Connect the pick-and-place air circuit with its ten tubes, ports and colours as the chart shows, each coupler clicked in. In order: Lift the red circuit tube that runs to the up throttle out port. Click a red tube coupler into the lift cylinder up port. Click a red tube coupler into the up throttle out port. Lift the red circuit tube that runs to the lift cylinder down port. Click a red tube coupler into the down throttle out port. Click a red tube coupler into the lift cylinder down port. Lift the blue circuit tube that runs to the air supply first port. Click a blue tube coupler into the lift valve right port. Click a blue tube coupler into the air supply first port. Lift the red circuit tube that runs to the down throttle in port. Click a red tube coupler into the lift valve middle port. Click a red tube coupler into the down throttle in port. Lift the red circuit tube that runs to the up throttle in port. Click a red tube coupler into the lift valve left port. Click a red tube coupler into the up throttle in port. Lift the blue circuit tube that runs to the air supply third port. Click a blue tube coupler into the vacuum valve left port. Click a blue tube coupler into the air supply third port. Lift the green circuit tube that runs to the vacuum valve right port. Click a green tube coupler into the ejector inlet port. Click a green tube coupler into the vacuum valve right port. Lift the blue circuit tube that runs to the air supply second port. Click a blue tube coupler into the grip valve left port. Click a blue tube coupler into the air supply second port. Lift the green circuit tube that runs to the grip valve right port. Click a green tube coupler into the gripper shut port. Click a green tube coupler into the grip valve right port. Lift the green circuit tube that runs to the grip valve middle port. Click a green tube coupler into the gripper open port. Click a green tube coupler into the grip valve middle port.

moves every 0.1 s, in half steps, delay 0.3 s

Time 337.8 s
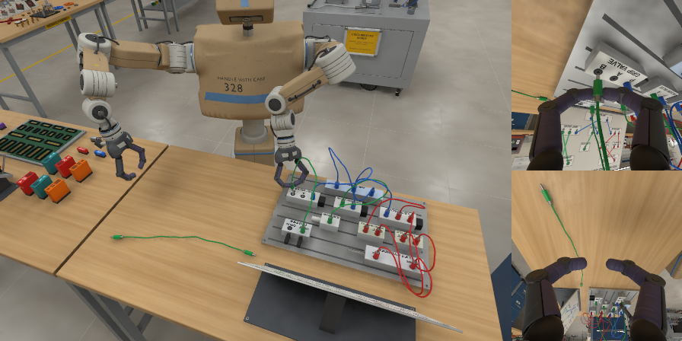C543 R391669434519598495529500596026t500478630i500521631e370591492 L523696439512588454597499524007t500514629i500490630e553598468

R394514500503502520500
R396520501503502520500
R419530501503500515500
R444536500501500512500e512538472
R472524501e504530484
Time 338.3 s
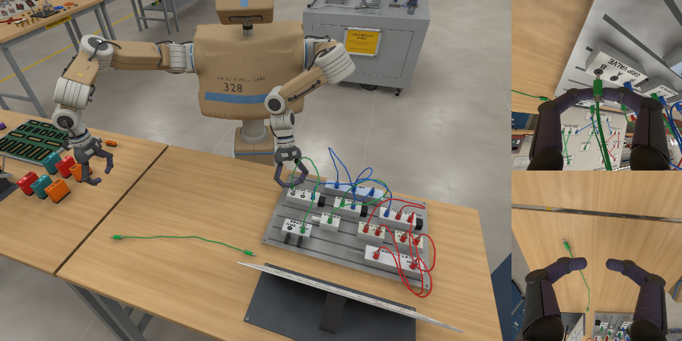C543 R362674434505600499531500595026t500478630i500521631e372594488 L523696439512588454597499524007t500514629i500490630e553598468

hold
R500496504
hold
hold
hold
